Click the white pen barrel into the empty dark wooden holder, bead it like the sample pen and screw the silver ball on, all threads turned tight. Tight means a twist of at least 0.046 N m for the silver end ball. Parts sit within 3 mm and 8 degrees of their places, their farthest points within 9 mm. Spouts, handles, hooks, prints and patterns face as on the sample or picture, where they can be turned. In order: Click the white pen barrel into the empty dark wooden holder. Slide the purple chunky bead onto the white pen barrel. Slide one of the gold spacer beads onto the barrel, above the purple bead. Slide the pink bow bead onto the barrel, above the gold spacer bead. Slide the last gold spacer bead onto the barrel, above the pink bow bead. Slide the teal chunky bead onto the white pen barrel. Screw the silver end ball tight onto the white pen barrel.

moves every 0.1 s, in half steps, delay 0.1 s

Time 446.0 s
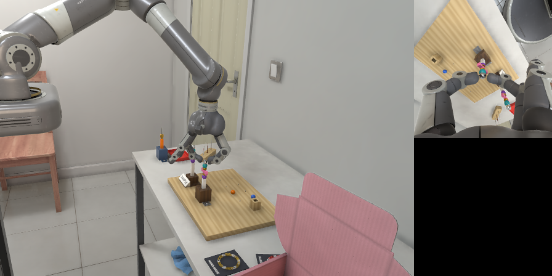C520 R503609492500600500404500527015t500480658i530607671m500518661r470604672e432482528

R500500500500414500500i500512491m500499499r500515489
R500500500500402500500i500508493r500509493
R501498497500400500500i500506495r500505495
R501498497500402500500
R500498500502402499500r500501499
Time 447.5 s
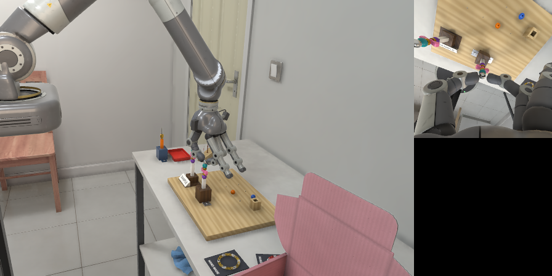C520 R504609492500600500585499447014t500480658i530625657m500518660r470623658e441463493

R500500500501402502500
R500500500501402502500
R500500500500402500500
R501500502500400500500
R498500501500402500500
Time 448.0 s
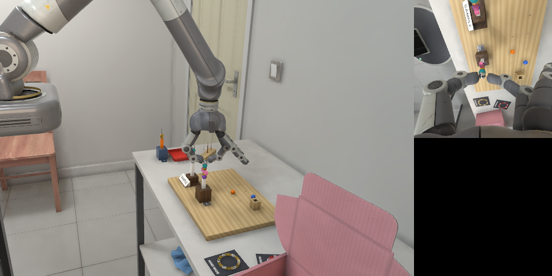C520 R504609492500600500592500539014t500480658i530625657m500518660r470623658e443462482

R500500500500402500500
R500498500500402500500
R498500501501408502500
R498500501501444502500
R500500500500482500500
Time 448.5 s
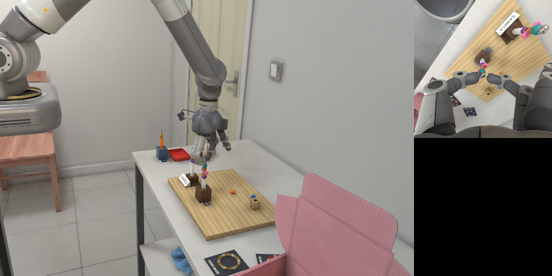C520 R504609492500600500535500594014t500480658i530625657m500518660r470623658e445463473

hold
hold
Rt500505500m500495500
hold
Rm500495500
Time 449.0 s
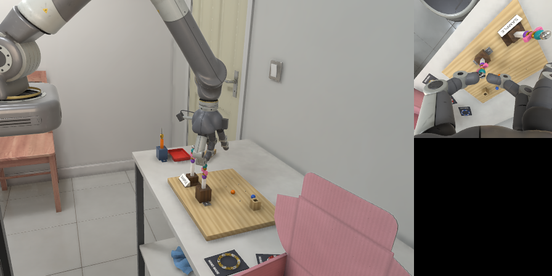C520 R504608493500600500535500594010t500482658i530625657m500516660r470623658e445463473

Rt500499500m500495500
Rt500501498m500496498r500501499
Rt500507495i500497503m500489493r500498502
Rt500513492i500493506m500483488r500494505
Rt500514492i500491508m500480487r500491507
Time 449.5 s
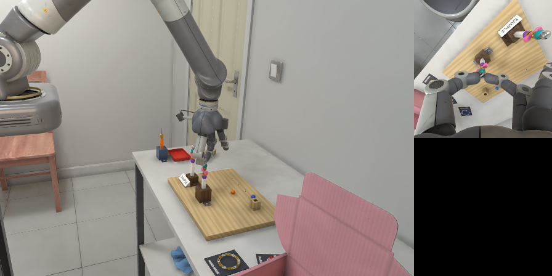C520 R504608493500600500535500594007t500483658i530622659m500513660r470621660e445463473

R500500500500524500500t500515492i500492507m500479487r500491507
R500500500500566500500i500492506r500493505
R500500500500594500500i500492506r500497502
R502502499500602500500t500514491m500478486
R502502499500604500500i500495503r500501499
